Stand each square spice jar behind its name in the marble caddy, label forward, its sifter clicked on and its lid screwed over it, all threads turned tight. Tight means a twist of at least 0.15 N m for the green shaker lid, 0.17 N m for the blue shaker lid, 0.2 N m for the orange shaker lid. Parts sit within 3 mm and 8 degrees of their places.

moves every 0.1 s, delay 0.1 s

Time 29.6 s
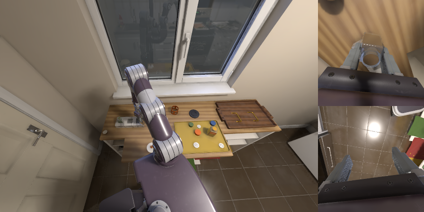C552 R617672147500600501461499592094e587556169 L460692370501600499450500414048e472572346 E567552

L443499516501467501500
L447500515500469501500
L459506512500477501500
L476514507501486501500
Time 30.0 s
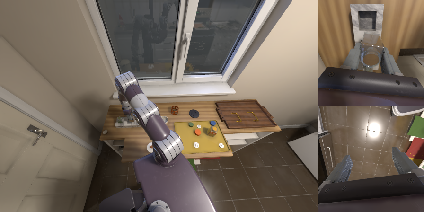C552 R617672147500600501461499592094e587556169 L439692376501600499489499401048e463579345 E567552

L491513503501494501500
L499505501
hold
hold
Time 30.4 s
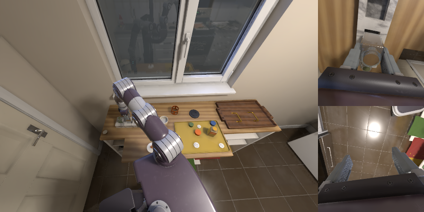C552 R617672147500600500461499592094e588556169 L433697378500600500502500400048e460586345 E567552

hold
hold
hold
L502499499
hold
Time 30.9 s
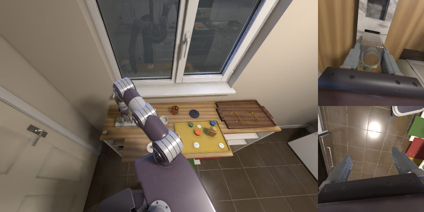C552 R617672147500600500461499592094e587556169 L433697378500600500502500400048e460586345 E567552

L501498499
hold
hold
L501507499
L501515499
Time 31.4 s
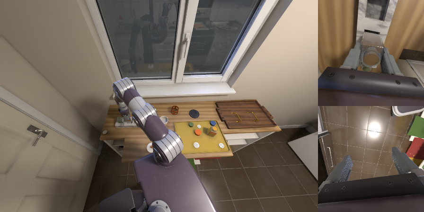C552 R617672147500600500461499592094e587556169 L433697378500600500502500400048e460586345 E567552

L501518499
L500516500
L501516500
L501514499
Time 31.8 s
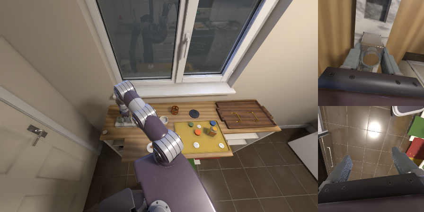C552 R617672147500600500461499592094e587556169 L433705378500600500502500400048e459593347 E567552

L501508499
hold
hold
hold
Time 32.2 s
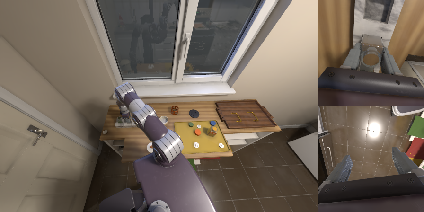C552 R617672147500600500461499592094e587556169 L433708378500600500502500400048e458595347 E567552

L501501499500500500514
hold
hold
L500499500
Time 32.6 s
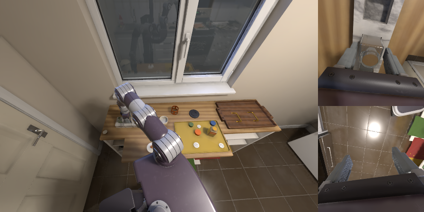C552 R617672147500600500461499592094e587556169 L433709378500600500502500400062e458595347 E567552

hold
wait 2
L501486500
L501472500
L501460500
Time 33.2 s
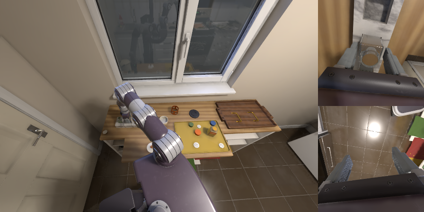C552 R617672147500600500461499592094e587556169 L433707378500600500502500400062e459593347 E567552

L505457499
L524467496500501500500
L545482493499503499510
L557493491499503499500
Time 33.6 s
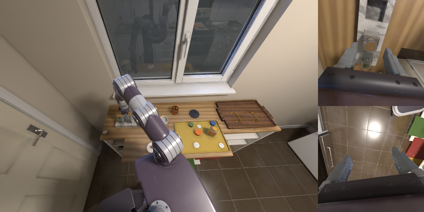C552 R617672147500600500461499592094e588556170 L437692378499600501501501400062e463579345 E567552

L561498491500503500500
L562500490500504500500
L562499490499504499500
L562499490499504499500
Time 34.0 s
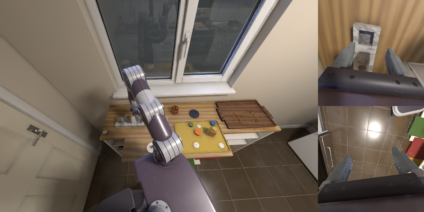C552 R617672147500600500461500592094e587556169 L461690373499600501496501400072e475570347 E567552

L562500490500504499500
L562500490500503499500
L562500490500503499500
L562500490500504499500
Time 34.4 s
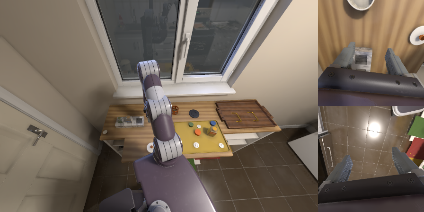C552 R617672147500600500461500592094e587556169 L487690369499600500491500400072e492566351 E567552

L562500490500504499500
L562500490499504499500
L562499490499504500500
L562499491500504500500
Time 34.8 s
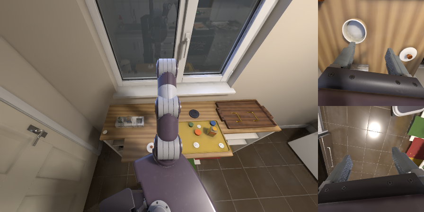C552 R617672147500600500461500592094e587556169 L512690365500600500485500401072e511565352 E567552

L561499491500504499500
L562499490500503499500
L562499490500503499500
L562499490500504499500
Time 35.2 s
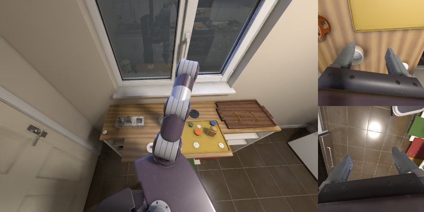C552 R617672147499600500461499592094e587556169 L537690361499600500480500402072e532565348 E567552

L562500490500504499500
L562500490500504499500
L561500490499504499500
L561500489499504498500
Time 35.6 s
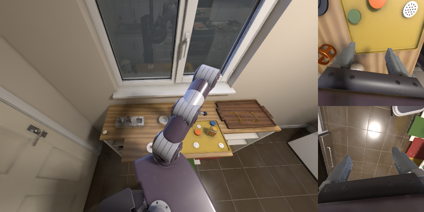C552 R617672147499600500461499592094e587556169 L563690357499600501475500403072e550567340 E567552

L561499490500504498500
L561499490500504499500
L561500490500503499500
L560500490500503499500
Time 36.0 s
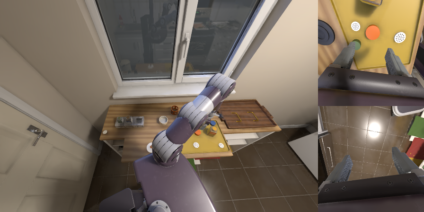C552 R617672147499600500461499592094e586556169 L589690353499600500469500405072e563572332 E567552

L557500490499504498500
L544504492
L529507495500502499500
L513505498
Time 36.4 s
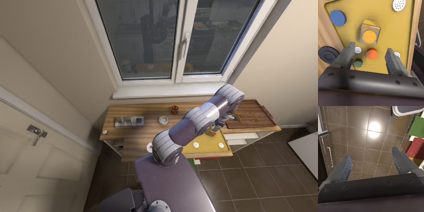C552 R617672147499600500461499592094e586556170 L611691349499600500465499406072e572582326 E567552

hold
hold
hold
hold
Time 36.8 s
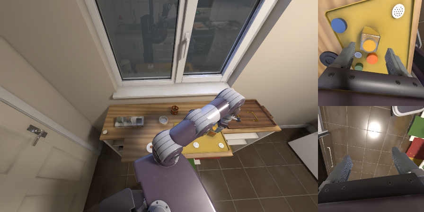C552 R616672147499600501461499592094e586556169 L615692348499600500464500407072e574585325 E567552

hold
hold
L498500501
hold
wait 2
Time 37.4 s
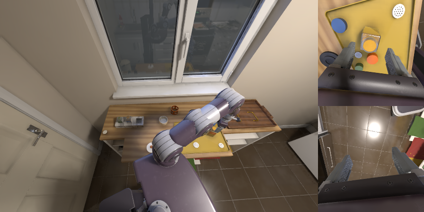C552 R617672147499600501461499592094e586556169 L615693348500600500464500407072e574585325 E567552

L497509502
L496519504
L497526504
L499526502
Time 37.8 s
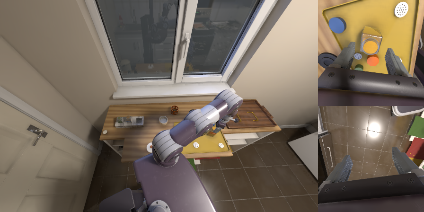C552 R617672147499600501461499592094e586556170 L614698349499600500465500407072e574588326 E567552

L499524501
L499520500
L499512500
hold
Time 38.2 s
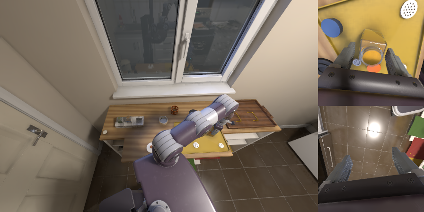C552 R617672147499600501461499592094e586556169 L614708349499600500464499407072e576597328 E567552

hold
L498499500500500499473
hold
L499499500
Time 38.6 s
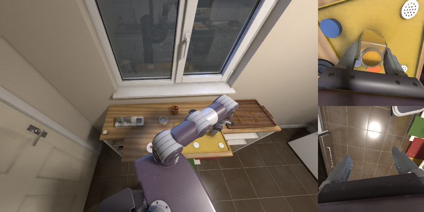C552 R617672147499600501461499592094e586556169 L614708349500600500465500407054e576597328 E567552

hold
hold
hold
L497486501
L493473502
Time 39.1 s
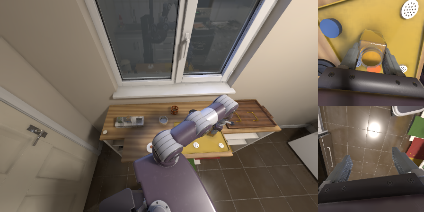C552 R616672147499600500461499592094e586556169 L614707349500600500464500407054e576596327 E567552

L478467504500499500500
L461470506500497501500
L447479509500496501500
L440488511500496501500
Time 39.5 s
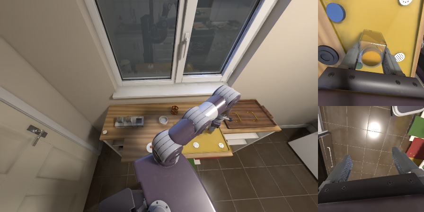C552 R616672147499600501461499592094e586556169 L603696351501600501467501406054e571584329 E567552

L437493512499496501500
L437494511499496501500
L437494511500495501500
L437494511500495501500
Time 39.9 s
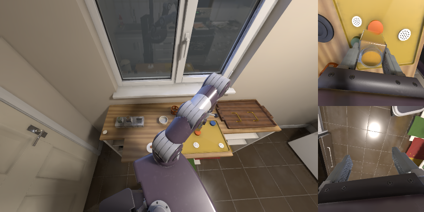C552 R617672147499600501461499592094e586556169 L578694356501600500472500404054e559574336 E567552

L437494511500496501500
L436494510500496501500
L437494510500496500500
L438494511500496500500
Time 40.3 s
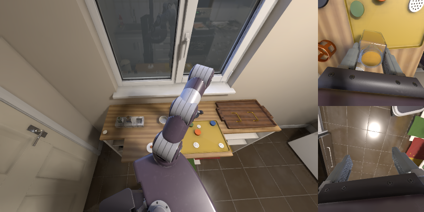C552 R617672147499600501461499592094e586556169 L552692361501600500478500402054e544568344 E567552

L437494511500495501500
L436494510500495501500
L437494510500496501500
L436495510500496501500
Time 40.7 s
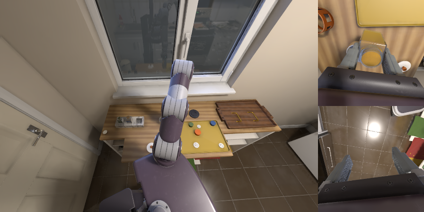C552 R617672147499600501461499592094e587556169 L526690366501600500484500401054e525565349 E567552

L436495510500496501500
L437494510500496501500
L437493510500496501500
L437494510500495501500
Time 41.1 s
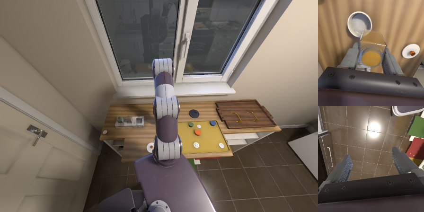C552 R617672147499600501461499592094e587556169 L500688370500600500490500401054e504564351 E567552

L437494510501495500500
L437494511501496500500
L438494511500496501500
L439496510500496501500
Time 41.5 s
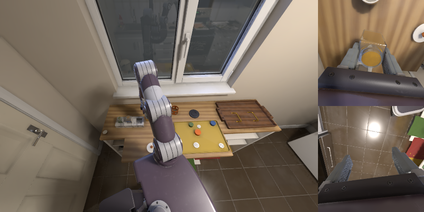C552 R617672147500600501461499592094e587556169 L475686375501600500496500400054e486565348 E567552

L447504508500496501500
L458514507
L476521504501498501500
L490522502501499501500
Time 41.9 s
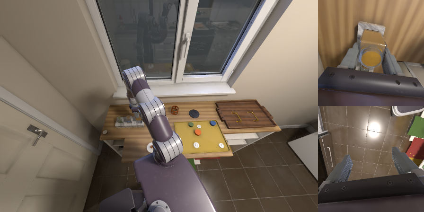C552 R617672147500600501461499592094e588556169 L455690378501600499501499400054e474572347 E567552

L498513500
L500503500
hold
hold
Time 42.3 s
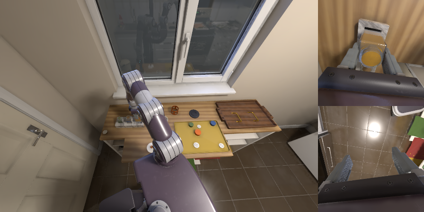C552 R617672147500600500461499592094e587556169 L453695379500600500502500400054e471578348 E567552

hold
L500499499
hold
L501499498
hold
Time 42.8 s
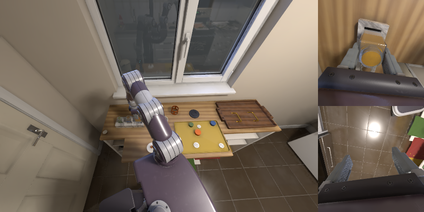C552 R617672147500600500461499592094e587556169 L453695379500600500502500400054e471578349 E567552

L501498499
hold
hold
L501506499
L501514499
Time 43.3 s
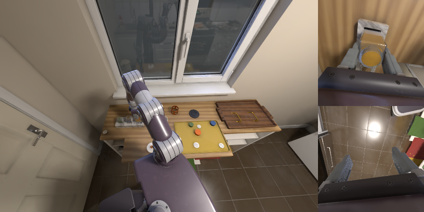C552 R617672147500600500461499592094e587556169 L453695378500600500502500400054e471578349 E567552

L501517499
L500516500
L500515499
L500513499
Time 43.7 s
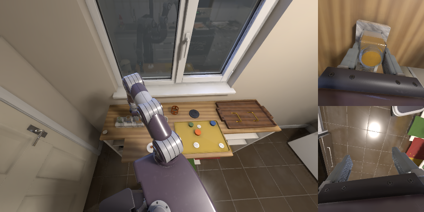C552 R617672147500600500461499592094e587556169 L454702378500600500502500400054e470584351 E567552

L501508499
hold
hold
hold
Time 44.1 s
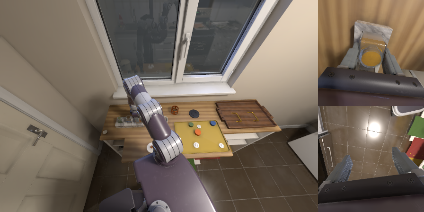C552 R617672147500600500461499592094e587556169 L454706378500600500502500400054e469587352 E567552

hold
hold
L501498500
hold
hold
L501499499500500500514
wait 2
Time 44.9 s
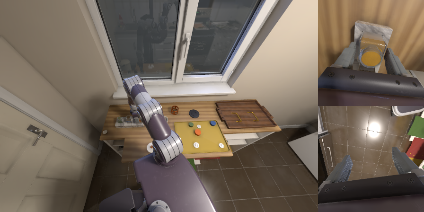C552 R617672147500600500461499592094e587556169 L454706379500600500502500400068e470587352 E567552

hold
L500499500
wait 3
L500487499
L500473499
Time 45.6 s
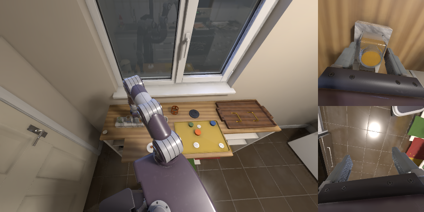C552 R617672147500600500461499592094e587556169 L454706379500600500502500400068e470587352 E567552

L501461500
L505458500500502500500
L523471498500507500500
L543489497499513500484
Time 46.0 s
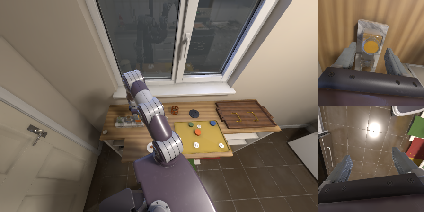C552 R617672147500600500461499592094e587556169 L455690379500600501499501400068e475573348 E567552

L556503496499517500500
L560508496500518500500
L560510495500518499500
L560511495500518499500
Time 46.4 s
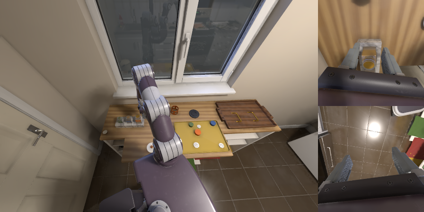C552 R617672147500600500461499592094e587556169 L475691377499600500479500402052e485570351 E567552

L560510495500519499500
L561510495500519499500
L561510495500519499500
L561511495500518500500
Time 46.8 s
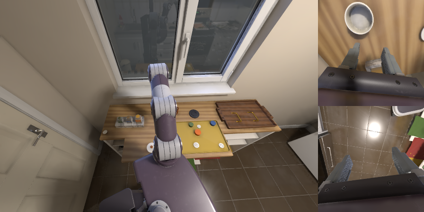C552 R617672147500600500461499592094e587556169 L500696375500600500454500411052e502572355 E567552

L560511495500518500500
L560510495500519499500
L560510495500519499500
L560510495500518499500
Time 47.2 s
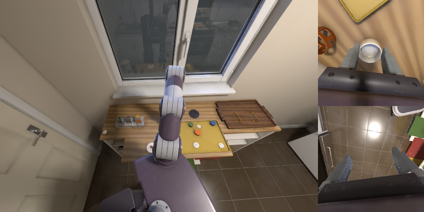C552 R617672147499600500461499592094e587556169 L525700373499600500432499427052e522576356 E567552

L561511495500518499500
L561511494500519498500
L561511494500519498500
L561510495500519499500
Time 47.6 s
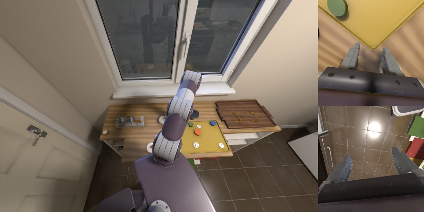C552 R617672147499600500461499592094e587556169 L550705371499600500415499447052e540581352 E567552

L560510495500518499500
L560510495500518499500
L558510495500518498500
L555510495500518498500
